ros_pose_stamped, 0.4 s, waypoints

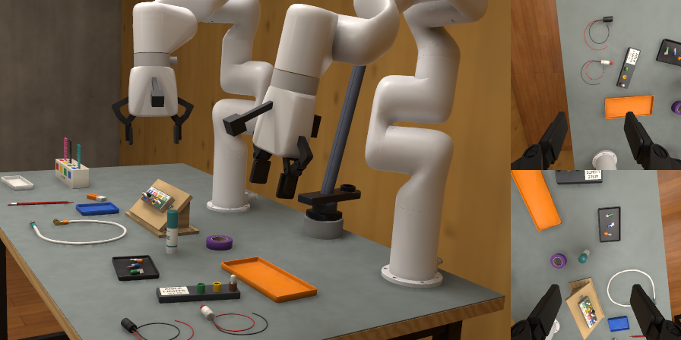R 458 -69 257, 2 12 -99, 92 -40 -3, 89. L 466 339 246, 13 -10 -99, -14 -99 8, 76. Camera 1126 1117 454, -61 -77 -18, -79 62 5
right_pose: {position: {x: 0.4576, y: -0.0690, z: 0.2573}, orientation: {x: -0.835, y: -0.547, z: -0.039, w: 0.045}}
right_gripper: {position: 0.0890}
left_pose: {position: {x: 0.4658, y: 0.3393, z: 0.2460}, orientation: {x: 0.995, y: -0.066, z: 0.066, w: 0.047}}
left_gripper: {position: 0.0760}

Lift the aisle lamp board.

right_pose: {position: {x: 0.4576, y: -0.0691, z: 0.2573}, orientation: {x: -0.835, y: -0.547, z: -0.039, w: 0.045}}
left_pose: {position: {x: 0.4654, y: 0.2330, z: 0.1229}, orientation: {x: 0.976, y: -0.198, z: 0.082, w: 0.025}}
